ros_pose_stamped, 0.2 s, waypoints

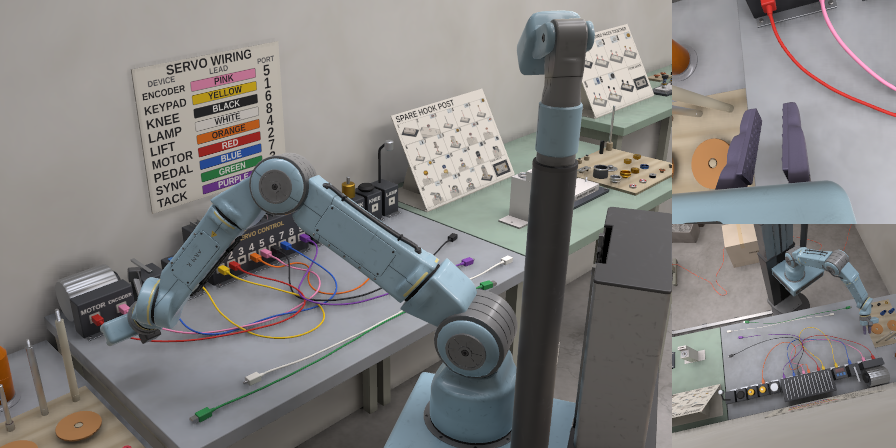R 752 22 889, 69 -34 -64, -44 -90 0, 21. Base. Camera -150 1066 1705, 36 -84 -41, -93 -38 -3
pose: {position: {x: 0.7516, y: 0.0217, z: 0.8894}, orientation: {x: 0.881, y: -0.206, z: 0.414, w: 0.098}}
gripper: {position: 0.0208}
base: {forward: 0.0000, left: 0.0000, turn_left: 0.000}

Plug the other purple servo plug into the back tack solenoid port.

pose: {position: {x: 0.7413, y: 0.0263, z: 0.8874}, orientation: {x: 0.882, y: -0.208, z: 0.411, w: 0.099}}
base: {forward: 0.0001, left: 0.0001, turn_left: 0.000}
